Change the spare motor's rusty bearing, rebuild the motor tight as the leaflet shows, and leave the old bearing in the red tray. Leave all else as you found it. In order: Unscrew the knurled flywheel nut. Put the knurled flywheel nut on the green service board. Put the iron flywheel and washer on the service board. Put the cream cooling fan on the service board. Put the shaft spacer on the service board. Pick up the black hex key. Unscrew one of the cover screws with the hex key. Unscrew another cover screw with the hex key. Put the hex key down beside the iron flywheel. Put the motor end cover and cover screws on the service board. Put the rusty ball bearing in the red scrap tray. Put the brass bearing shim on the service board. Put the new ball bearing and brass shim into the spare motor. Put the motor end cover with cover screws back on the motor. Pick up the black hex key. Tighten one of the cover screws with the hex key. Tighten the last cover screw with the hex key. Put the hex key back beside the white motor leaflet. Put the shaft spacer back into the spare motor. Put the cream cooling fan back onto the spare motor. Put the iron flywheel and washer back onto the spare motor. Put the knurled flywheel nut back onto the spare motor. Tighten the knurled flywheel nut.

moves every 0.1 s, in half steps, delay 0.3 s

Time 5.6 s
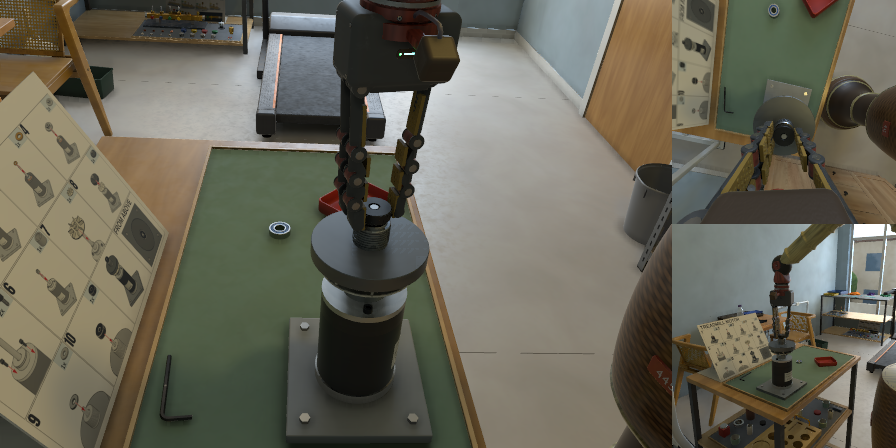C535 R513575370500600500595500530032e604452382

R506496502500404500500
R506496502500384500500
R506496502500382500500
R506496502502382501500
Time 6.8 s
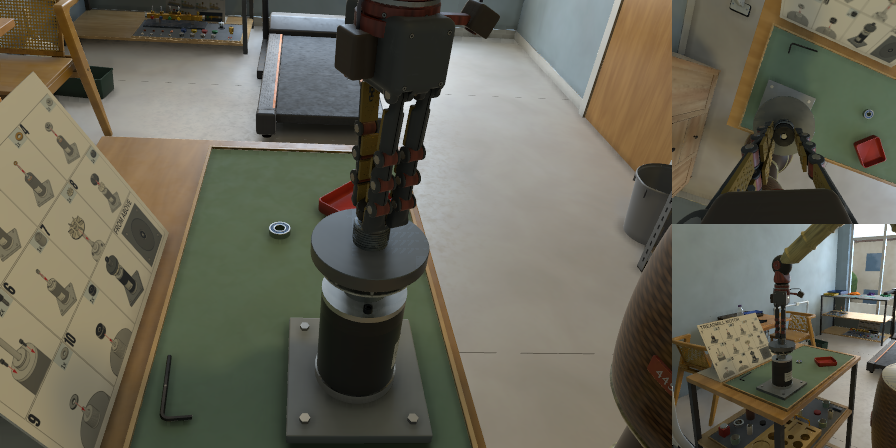C535 R513575370500600499455501589032e604451382

R506496505503382500500
R505496504502382501500
R505496504502382501500
R505496504502382501500
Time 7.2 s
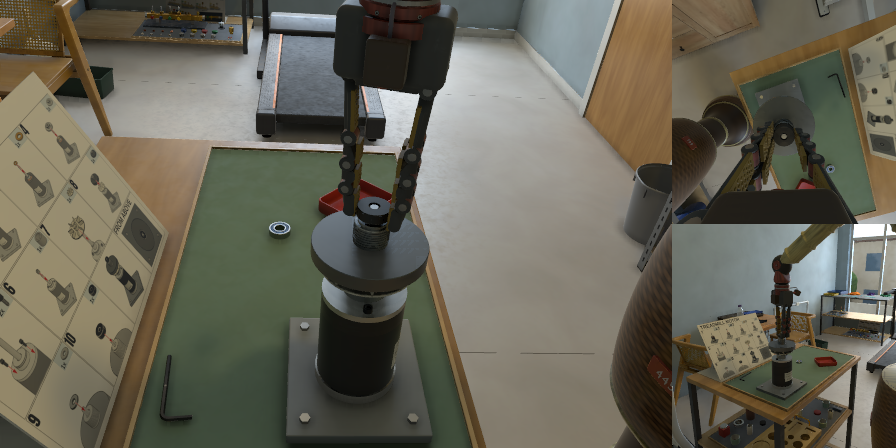C535 R513575370500600499401500514032e604452382

R505496504502382501500
R505496504502382501500
R505496504502390501500
R505496504500430500500
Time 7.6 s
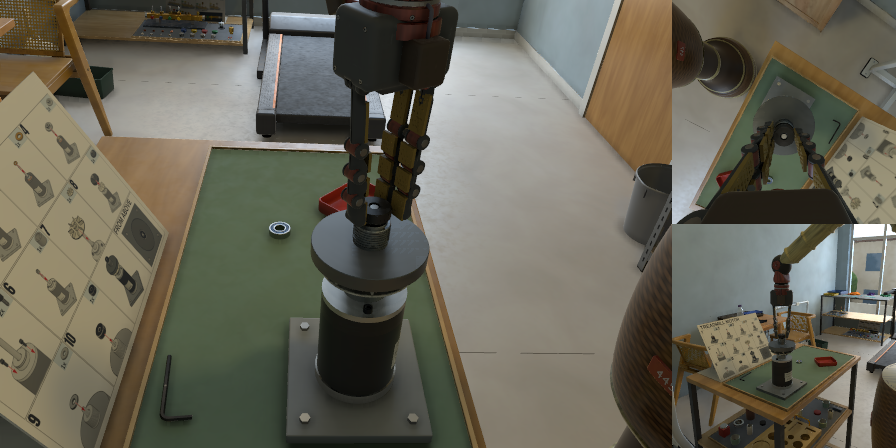C535 R513575370500600500425500434032e604452382

R505496504500472500500
hold
hold
R502496501
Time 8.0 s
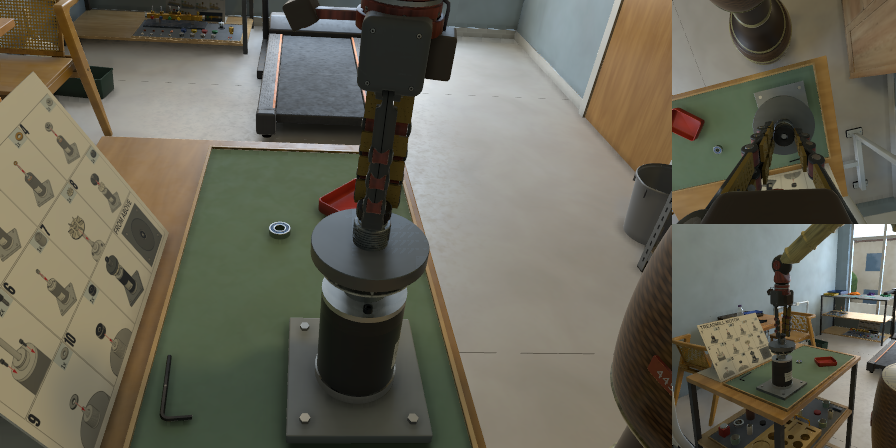C535 R513575370500600500487500401032e604452382

hold
hold
hold
R503496503500500500510
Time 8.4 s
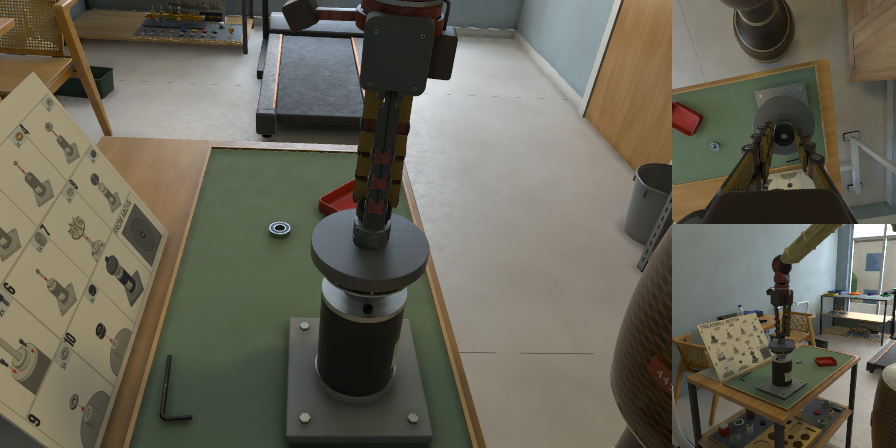C535 R513575370499600500490500401032e604452382

hold
hold
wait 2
R500498500
R500498500500504500500
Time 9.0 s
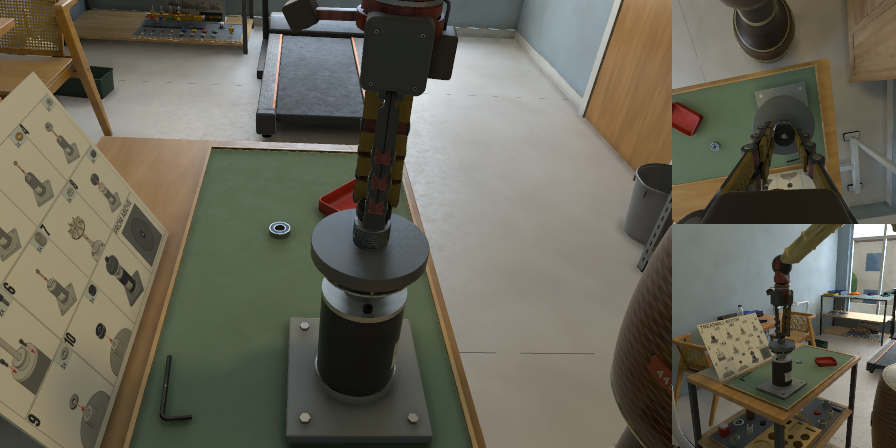C535 R513575370499600500490500401034e604452382

R502498501500540500500
R503496503500586500500
R504496501500614500500
R504496501498622499500
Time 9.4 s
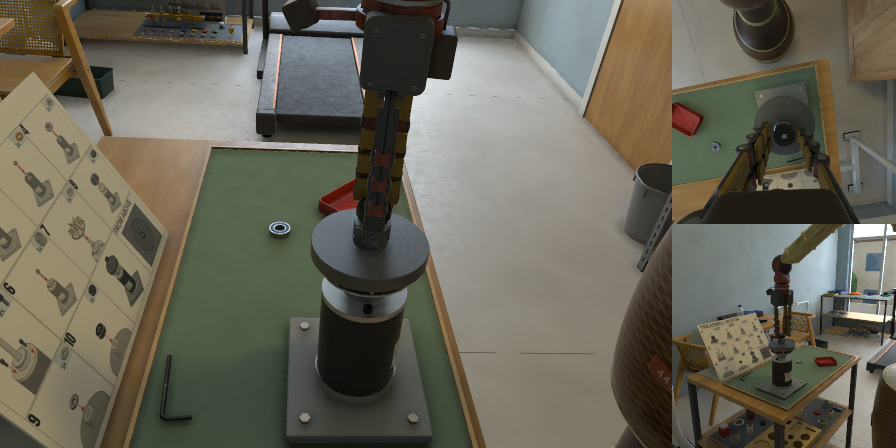C535 R513575370500600500490500401042e604452382

R502498501498622499500
R502498501500622500500
R502498501500620500500
R504496501500620500500
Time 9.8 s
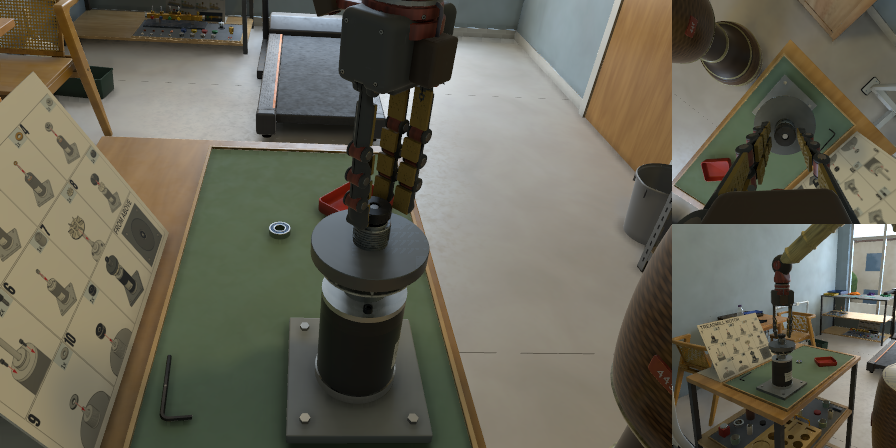C535 R514575370500600500424500435042e604452382

R503496503500622500500
R502496501500622500500
R502496501500622500500
R502498501500622500500
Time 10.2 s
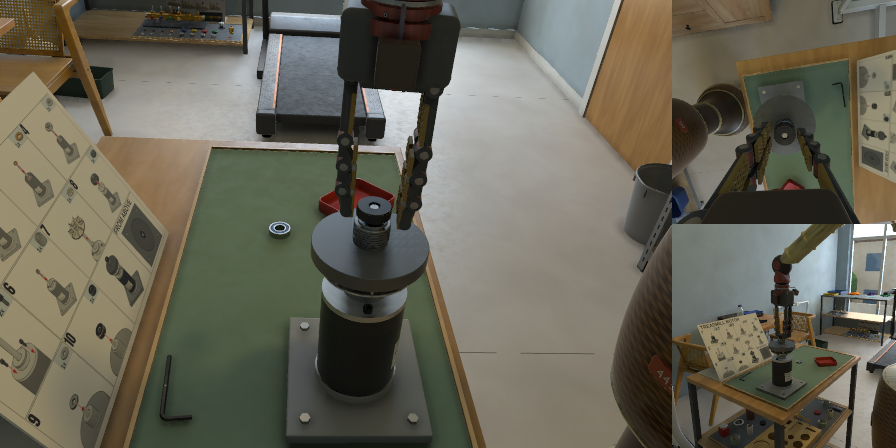C535 R514575370500600500400500507042e604452382

R502498501499620502500
R503496500497620500500
R504496501498622499500
R502496501500622500500
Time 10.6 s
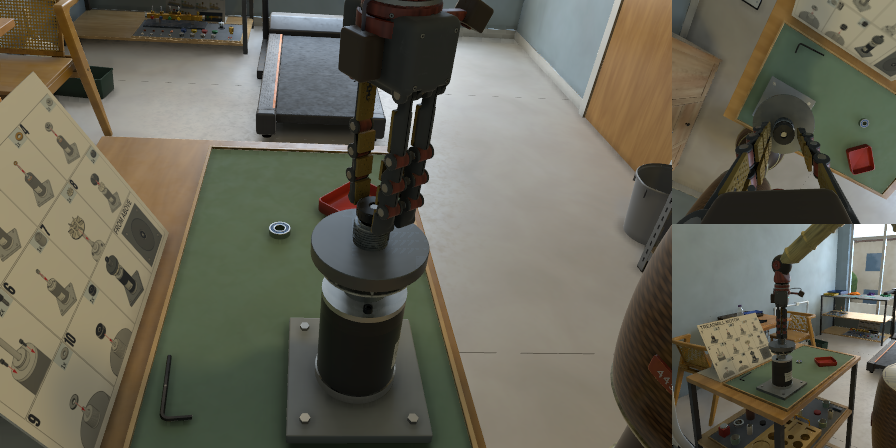C535 R514575370500600500453500588042e604452382

R502498501500622500500
R502496501500620500500
R502496501500620500500
R503496500499622502500
